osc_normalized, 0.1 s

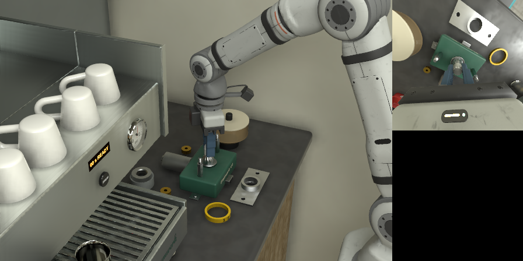R 516 -150 89, 0 0 -100, -54 84 0, 21. Base. Camera 121 906 864, 32 -78 -54, -93 -37 0

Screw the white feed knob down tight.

[0.000, 0.000, 0.000, 0.000, 0.000, -0.333, 0.80, 0.000, 0.000, 0.000]
